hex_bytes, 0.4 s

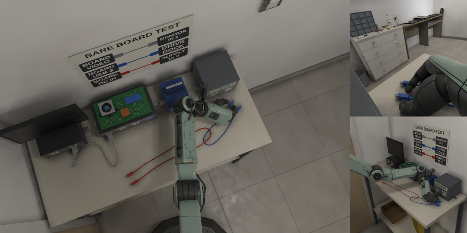R 234 1399 422, 44 73 52, 76 0 -65, 10, tips 19 36 148, 21 76 150, 8 53 90, -13 48 80. Camera 1418, 0 97 26, 100 0 0

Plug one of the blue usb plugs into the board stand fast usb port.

7F080C811800800800F4680A8387F980D7D27FE800800800800800800
